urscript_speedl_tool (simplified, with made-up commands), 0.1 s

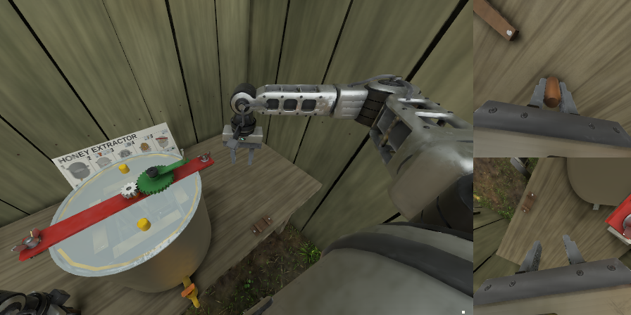R 18 372 374, 0 100 0, -100 0 10, 43. L -480 646 11, 0 100 -1, -93 0 38, 25. Base. Head -28 44. Camera 669, 0 69 72, 100 0 0

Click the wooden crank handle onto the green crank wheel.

right: speedl(in_tool([0.000, 0.000, 0.000, 0.00, 0.00, 0.00]), a=5)
right: rq_move(154)
left: speedl(in_tool([0.010, 0.000, -0.176, 0.00, 0.00, 0.00]), a=5)
left: rq_move(255)
set_base([0.000, 0.000, 0.00])
set_head([0.00, 0.00])
